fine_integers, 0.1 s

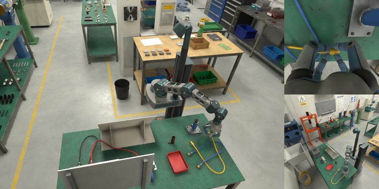R -217 581 47, 0 -6 -100, -71 -71 4, 23, tips 0 -19 155, 23 0 156, 0 23 157, -18 0 154. Base. Camera 568 1363 1271, -19 -73 -66, -97 22 4
-21666,58054,4700,28549,-11843,383,2289,0,-1853,15491,2313,0,15643,0,2336,15657,-1849,0,15443,0,0,0

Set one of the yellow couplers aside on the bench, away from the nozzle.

-25187,54499,5658,28209,-12640,333,832,0,-1331,15207,658,0,14855,0,637,14855,-751,0,14934,-4,0,1
